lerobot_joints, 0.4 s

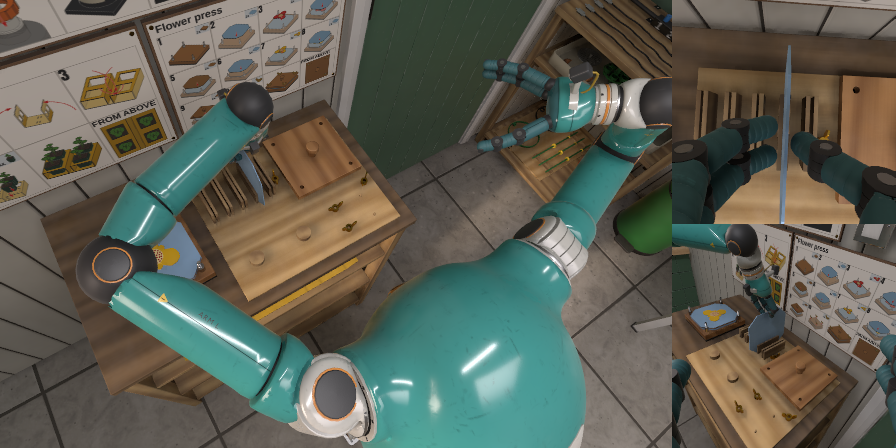R joints 48 86 63 137 -61 81 -68, 317 -218 390, 66 67 -34, 74 -65 15, 126, tips 0 -75 146, 12 74 147, -12 74 147. L joints 131 63 -79 101 -91 84 -22, 587 118 165, 37 -2 -93, 0 -100 2, 9, tips 0 13 145, 12 -12 146, -12 -12 147. Torso joints 350. Base. Camera 83 292 892, 32 -31 -89, -54 -84 10
{"right_j1.pos": 48.1, "right_j2.pos": 85.7, "right_j3.pos": 63.2, "right_j4.pos": 136.9, "right_j5.pos": -61.3, "right_j6.pos": 81.0, "right_j7.pos": -68.2, "right_grip.pos": 100, "right_thumb_x.pos": 0.0, "right_thumb_y.pos": -74.9, "right_thumb_z.pos": 145.6, "right_index_x.pos": 11.5, "right_index_y.pos": 73.6, "right_index_z.pos": 146.7, "right_middle_x.pos": -11.5, "right_middle_y.pos": 73.6, "right_middle_z.pos": 146.7, "left_j1.pos": 130.6, "left_j2.pos": 63.0, "left_j3.pos": -79.2, "left_j4.pos": 101.2, "left_j5.pos": -90.9, "left_j6.pos": 84.0, "left_j7.pos": -21.6, "left_grip.pos": 7, "left_thumb_x.pos": 0.0, "left_thumb_y.pos": 13.4, "left_thumb_z.pos": 145.1, "left_index_x.pos": 11.5, "left_index_y.pos": -12.5, "left_index_z.pos": 146.4, "left_middle_x.pos": -11.5, "left_middle_y.pos": -12.1, "left_middle_z.pos": 146.6, "t1.pos": 349.8, "forward.pos": 0.0, "left.pos": 0.0, "turn_left.pos": 0.0}

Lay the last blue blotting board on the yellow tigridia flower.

{"right_j1.pos": 48.1, "right_j2.pos": 85.7, "right_j3.pos": 63.2, "right_j4.pos": 136.9, "right_j5.pos": -61.3, "right_j6.pos": 81.0, "right_j7.pos": -68.3, "right_grip.pos": 100, "right_thumb_x.pos": 0.0, "right_thumb_y.pos": -74.9, "right_thumb_z.pos": 145.6, "right_index_x.pos": 11.5, "right_index_y.pos": 73.6, "right_index_z.pos": 146.8, "right_middle_x.pos": -11.5, "right_middle_y.pos": 73.6, "right_middle_z.pos": 146.8, "left_j1.pos": 130.7, "left_j2.pos": 63.0, "left_j3.pos": -79.2, "left_j4.pos": 101.2, "left_j5.pos": -90.9, "left_j6.pos": 84.0, "left_j7.pos": -21.6, "left_grip.pos": 0, "left_thumb_x.pos": 0.0, "left_thumb_y.pos": 8.2, "left_thumb_z.pos": 145.1, "left_index_x.pos": 11.5, "left_index_y.pos": -6.3, "left_index_z.pos": 146.4, "left_middle_x.pos": -11.5, "left_middle_y.pos": -4.7, "left_middle_z.pos": 146.6, "t1.pos": 349.8, "forward.pos": -0.2, "left.pos": 0.1, "turn_left.pos": 0.0}
